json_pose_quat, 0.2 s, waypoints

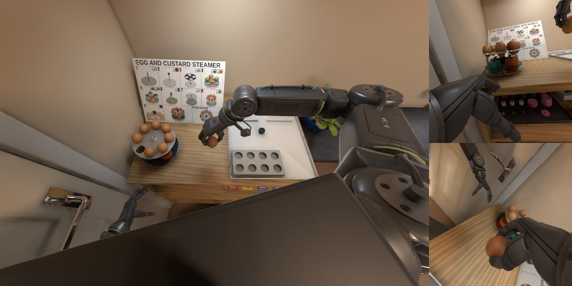R 387 -82 162, 0 -1 -100, 12 99 -1, 35, tips 12 18 104, 21 65 105, 5 65 105, -8 35 47, -18 35 43. L 265 217 8, 27 -57 -78, -96 -9 -27, 81, tips 13 10 103, 18 -89 104, 3 -90 105, -11 -90 102, -24 -88 86. Base. Head -15 60. Camera 116 -17 631, 48 -13 -87, -26 -97 0
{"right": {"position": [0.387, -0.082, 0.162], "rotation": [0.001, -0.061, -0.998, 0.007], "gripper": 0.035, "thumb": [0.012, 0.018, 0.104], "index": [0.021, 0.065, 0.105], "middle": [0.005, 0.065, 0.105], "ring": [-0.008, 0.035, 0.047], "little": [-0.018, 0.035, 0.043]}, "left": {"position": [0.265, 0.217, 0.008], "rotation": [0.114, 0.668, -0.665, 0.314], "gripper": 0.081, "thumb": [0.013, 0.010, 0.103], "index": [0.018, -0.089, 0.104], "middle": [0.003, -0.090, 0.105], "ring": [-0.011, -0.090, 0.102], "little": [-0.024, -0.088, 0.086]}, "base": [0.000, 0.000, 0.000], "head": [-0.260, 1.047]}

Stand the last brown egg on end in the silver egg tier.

{"right": {"position": [0.404, -0.017, 0.174], "rotation": [-0.001, -0.039, -0.999, 0.002], "gripper": 0.020, "thumb": [0.014, 0.030, 0.102], "index": [0.019, 0.060, 0.105], "middle": [0.005, 0.060, 0.104], "ring": [-0.008, 0.036, 0.047]}, "left": {"rotation": [0.115, 0.668, -0.665, 0.315]}}
